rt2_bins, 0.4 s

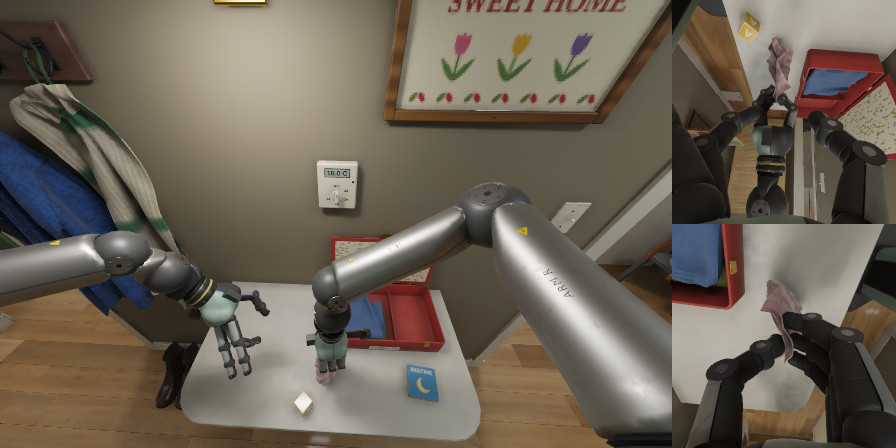R 379 35 164, 2 4 -100, -98 -21 -3, 0, tips 0 -7 142, 23 7 145, 0 11 146, -23 9 145. L 392 204 292, 0 -57 -82, 100 0 0, 49, tips 0 34 145, 23 -103 129, 0 -32 147, -23 -102 129. Base. Camera 140 7 824, 77 4 -64, 5 -100 0

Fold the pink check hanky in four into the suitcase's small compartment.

0 115 101 102 152 112 149 255 128 128 128 128 128 128 128 128 128 128 128 128 128 128 128 128 128 128 155 128 128 128 128 128 128 128 128 128 128 128 128 128 128 128
